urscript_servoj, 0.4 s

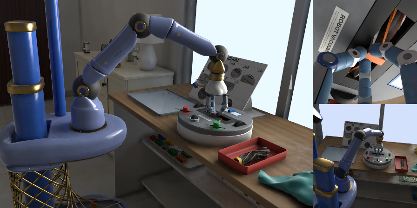R joints 17 35 2 80 1 63 -34, 584 -137 846, 5 2 -100, 95 31 5, 6, tips 0 -6 145, 13 8 146, -10 6 146. Torso joints 383. Base. Camera 30 -1174 1271, 26 91 -32, 96 -26 3
servoj([0.2912, 0.6061, 0.0323, 1.3960, 0.0140, 1.0979, -0.5895])
rq_move(245)
set_thumb([0.000, -0.006, 0.145])
set_index([0.013, 0.008, 0.146])
set_middle([-0.010, 0.006, 0.146])
set_torso([0.383])
set_base([0.000, 0.000, 0.0000])

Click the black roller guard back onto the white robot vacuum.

servoj([0.2918, 0.5958, 0.0321, 1.3791, 0.0139, 1.1224, -0.5895])
rq_move(251)
set_thumb([0.000, 0.002, 0.141])
set_index([-0.011, 0.000, 0.132])
set_middle([0.013, -0.001, 0.132])
